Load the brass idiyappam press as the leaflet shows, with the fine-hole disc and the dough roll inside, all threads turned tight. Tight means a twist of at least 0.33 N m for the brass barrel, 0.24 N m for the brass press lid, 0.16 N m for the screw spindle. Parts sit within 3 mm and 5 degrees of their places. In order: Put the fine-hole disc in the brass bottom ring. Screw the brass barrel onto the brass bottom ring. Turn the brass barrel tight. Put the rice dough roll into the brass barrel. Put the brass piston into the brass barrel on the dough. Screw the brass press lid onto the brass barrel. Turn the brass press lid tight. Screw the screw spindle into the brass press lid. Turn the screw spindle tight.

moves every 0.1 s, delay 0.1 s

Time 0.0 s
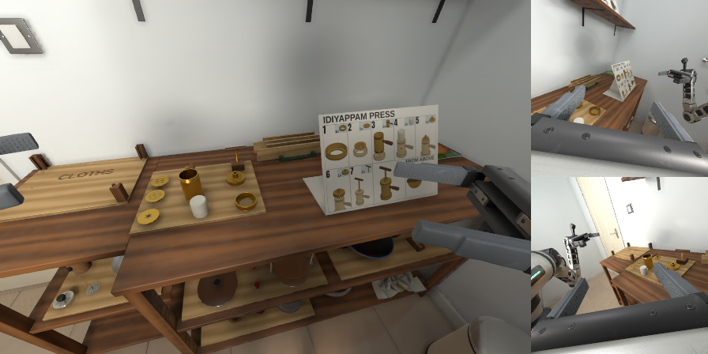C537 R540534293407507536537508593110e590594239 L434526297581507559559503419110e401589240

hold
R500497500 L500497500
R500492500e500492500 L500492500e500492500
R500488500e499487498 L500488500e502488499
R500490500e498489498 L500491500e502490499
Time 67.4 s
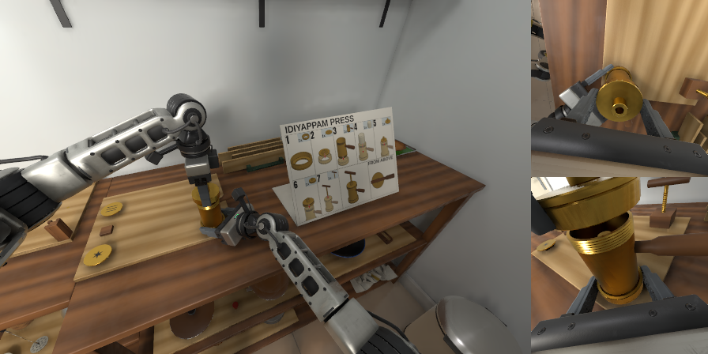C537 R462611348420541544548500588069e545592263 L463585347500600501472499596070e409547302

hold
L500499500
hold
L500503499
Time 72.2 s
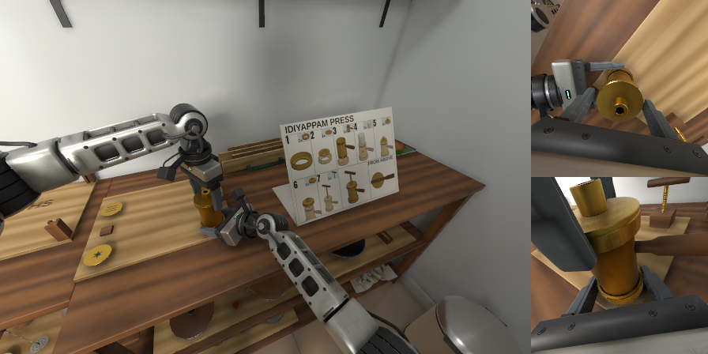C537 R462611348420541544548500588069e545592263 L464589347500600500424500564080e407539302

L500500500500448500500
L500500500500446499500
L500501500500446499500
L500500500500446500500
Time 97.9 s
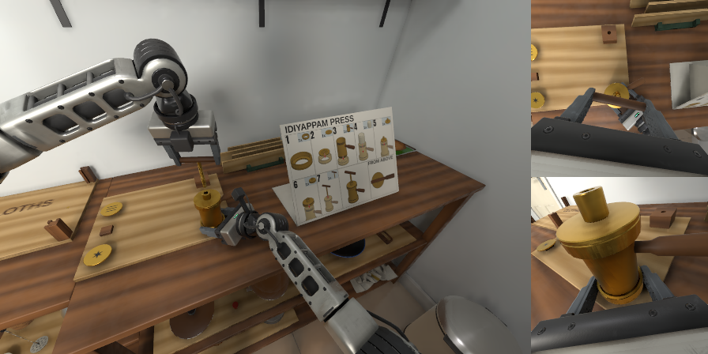C537 R462610348420541544548500588069e545592263 L463560349498594533600500506079e403531300

hold
hold
L500501500
L500504500
L500505499
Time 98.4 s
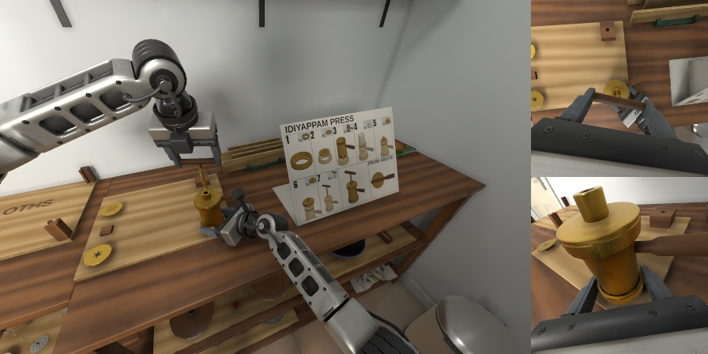C537 R462610348420541544548500588069e545592263 L464561348499595533600500505079e403531300

L500505499
L500505500
L500506500
L500500500
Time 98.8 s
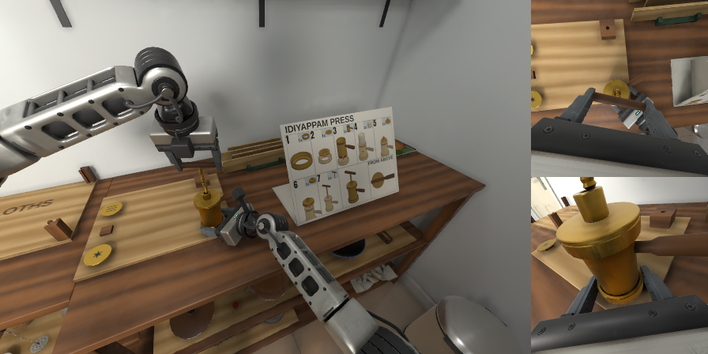C537 R462610348420541544548500588069e545592263 L464563348498594533600500505079e402532300

hold
hold
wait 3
L500499500
L500498500
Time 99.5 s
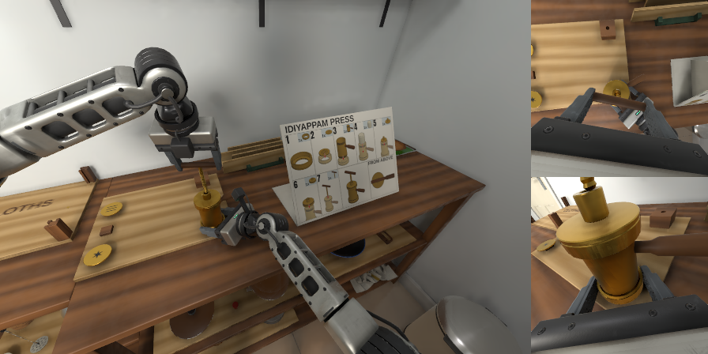C537 R462610348420541544548500588069e545592263 L464563348498595533600500505079e402532300

L500498500498500500500
L500498500496500500500
L500498500497500500500
hold
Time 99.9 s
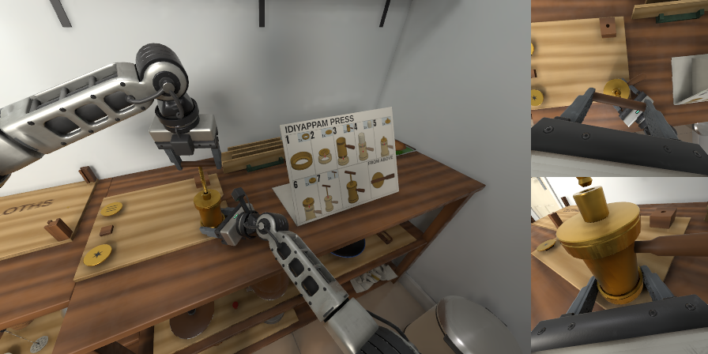C537 R462610348420541544548500588069e545592263 L464562348498596529600500505079e403531300

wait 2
L499500500
L498501500
L498502500499500500500
L499504500
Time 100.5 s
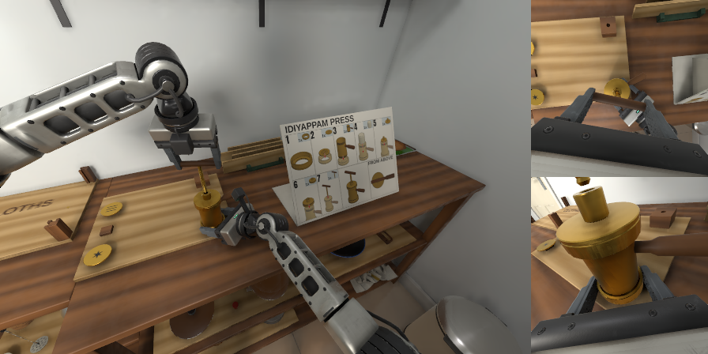C537 R462610348420541544548500588069e545592263 L463562348498596529600500505079e403531300

L500505500
L500505499
L499506499
L499506500
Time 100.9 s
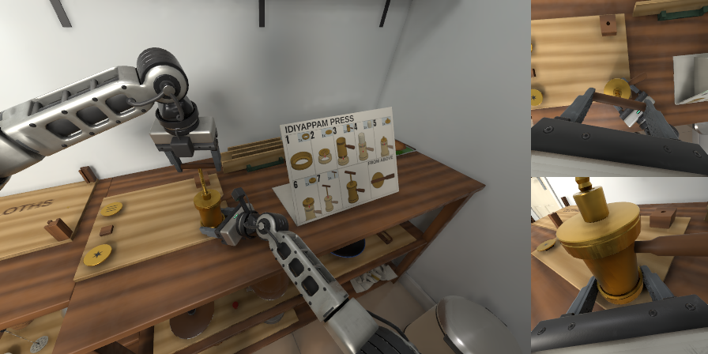C537 R462610348420541544548500588069e545592263 L463564348499596528600500505079e403532300

L499506500
L499506499
L499506499
L499506500
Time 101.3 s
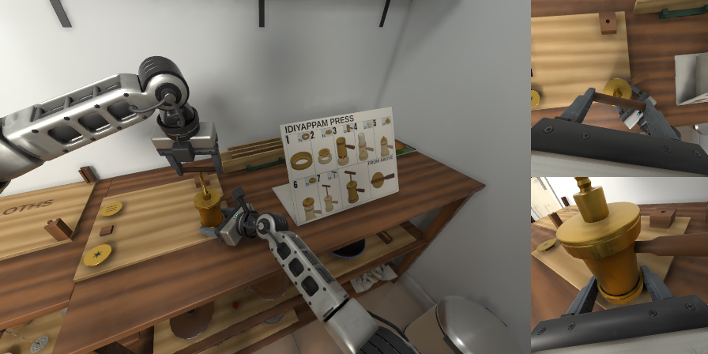C537 R462610348420541544548500588069e545592263 L463567348499596528600499505079e402533299

L499506500
L499500500
hold
hold
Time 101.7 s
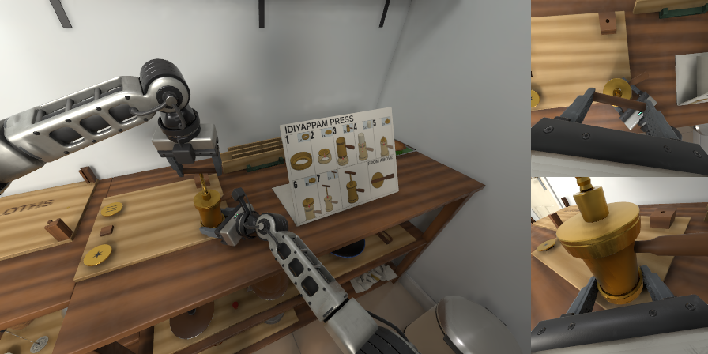C537 R462611348420541544548500588069e545592263 L463567348499596528600500505079e402533300

hold
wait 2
L499500500500499501521
hold
hold
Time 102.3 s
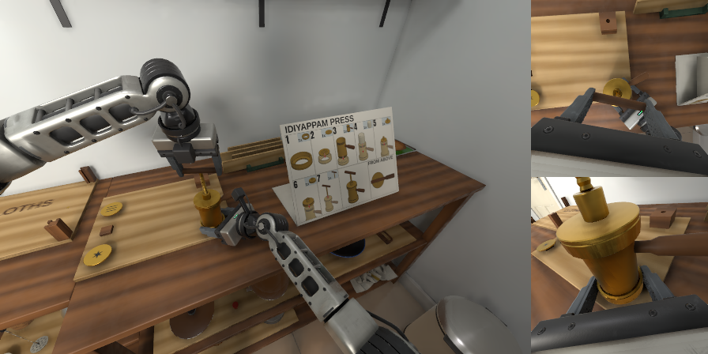C537 R462610348420541544548500588069e545592263 L463567348498596528600500505093e402533300

hold
L501500502498500500500
L501501507494500500500
L497501511491500500500
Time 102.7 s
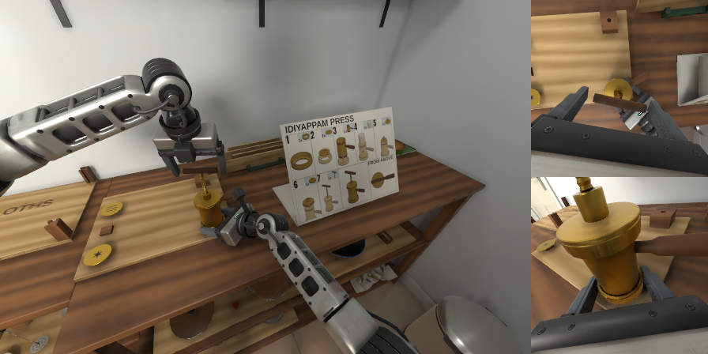C537 R462610348420541544548500588069e545592263 L463567348498597526600501506100e403533300

L490500511491500499500
L484500507491500499500
L480500501491500499500
L486500491491500500500
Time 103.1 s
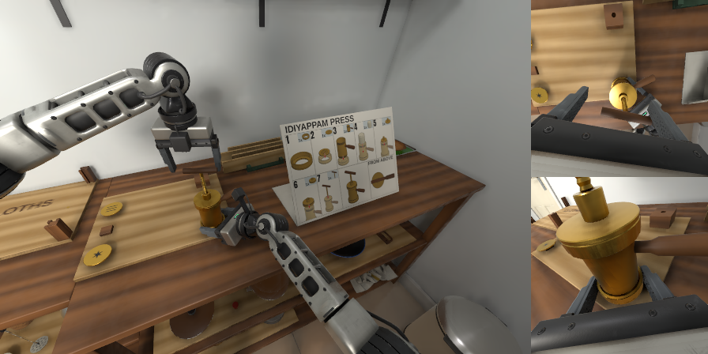C537 R462610348420541544548500588069e545592263 L458567352499599512600500505100e405533302

L499500481491500500500e496493498
L504501475493500500500e493492495
L497500473497498500500
L487500476499497500500
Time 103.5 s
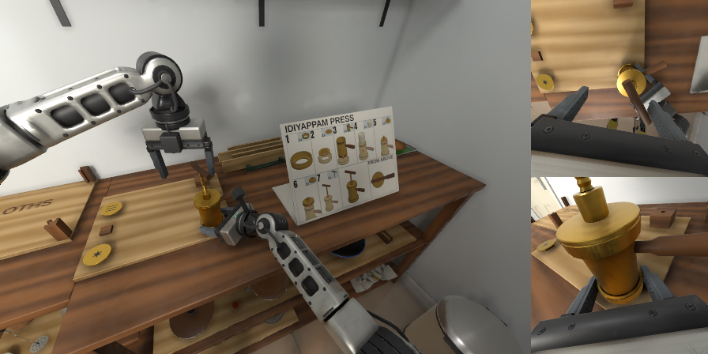C537 R462610348420541544548500588069e545592263 L456567344499600501600501506100e403530300

L479500483499497500500
L476501493499498500500
L475501503500498500500
L478500513500497500500
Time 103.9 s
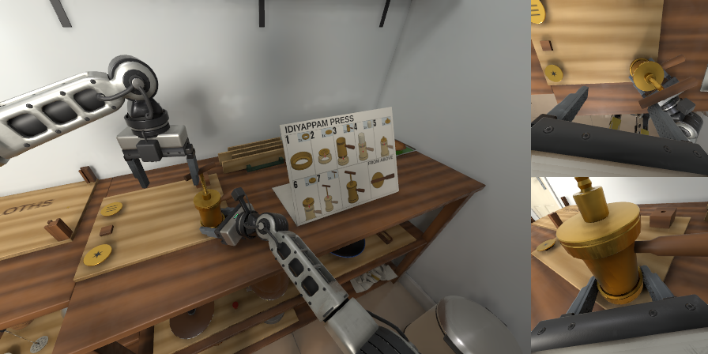C537 R462610348420541544548500588069e545592263 L447568338499600500599501510100e395531294

L485500520500497500500
L496501523500497500500
L506501524500496500500
L516500520
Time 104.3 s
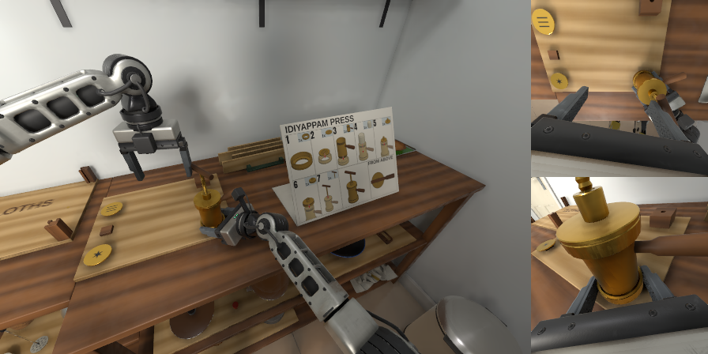C537 R462610348420541544548500588069e545592263 L443568347500600499599500515100e396531294

L523500512501497501500
L525501502501496500500
L526501492500497500500
L521501483500497500500
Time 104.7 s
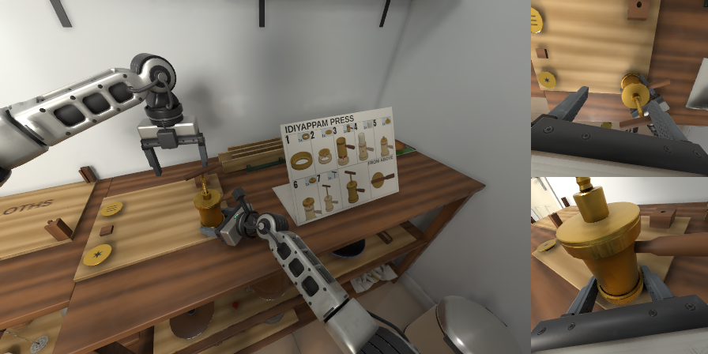C537 R462610348420541544548500588069e545592263 L452568350499600500598501520100e403531300

L513501476500497500500
L502501473500497500500
L492500474500498500500
L484500479500498500500
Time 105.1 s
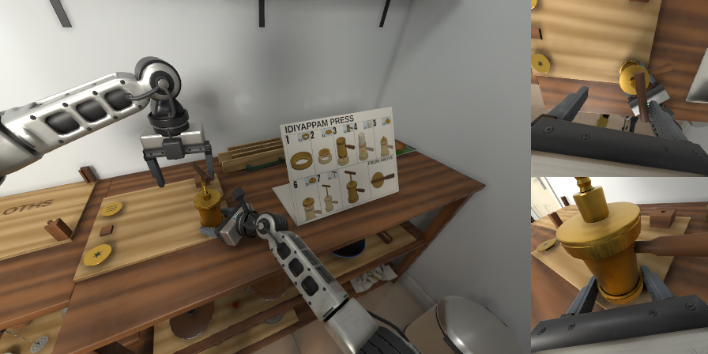C537 R462610348420541543548500588069e545592263 L456569340499600500597501524100e402532299

L477500487500497500500
L475501497499497500500
L476501508499497500500
L481500517500497500500
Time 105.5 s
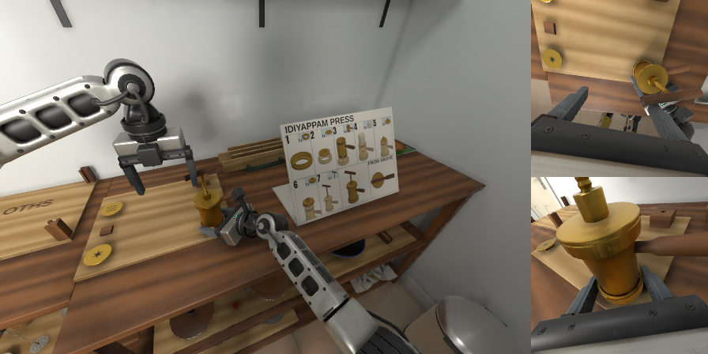C537 R462610348420541544548500588069e545592263 L447569336499600500596501528100e394532292

L490500522500497500500
L501500524500497500500
L511501523500497500500
L519501517501497500500
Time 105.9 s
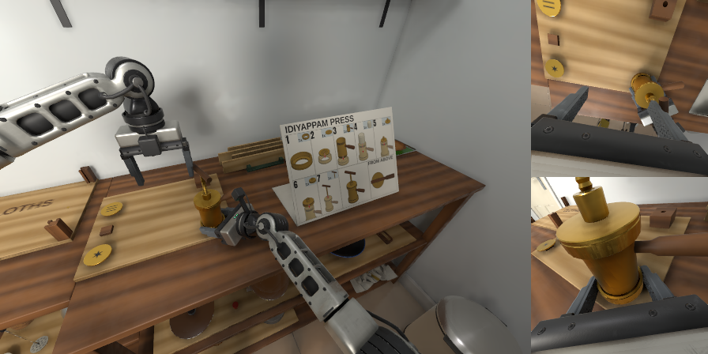C537 R462610348420541544548500588069e545592263 L444569346500600499595501532100e396532294

L524501508501497500500e515495513
L526501498501496500500e513498510
L524500488500497500500e508502506
L518501479500497500500e500501500
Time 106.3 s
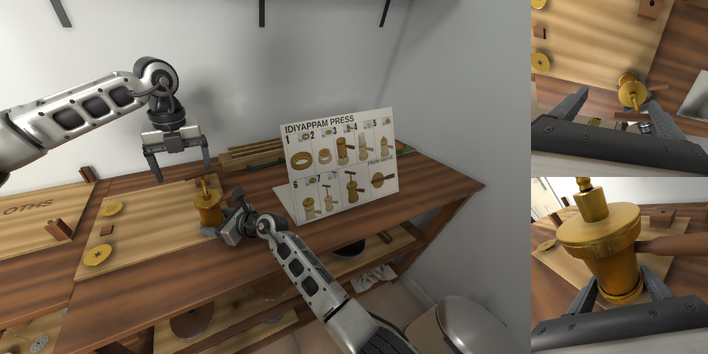C537 R462611348420541544548500588069e545592263 L454569348499600500593501537100e403531300

L509501474500497500500
L498500473500497500500
L488500476500498500500
L481500483500498500500
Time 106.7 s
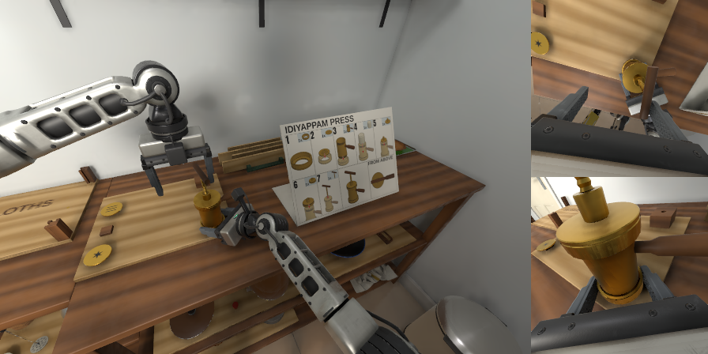C537 R462611348420541544548500588069e545592263 L456570337499600500591501541100e400532298

L476501491499497500500
L475501502499497500500
L477500512500497500500
L485500519500497500500
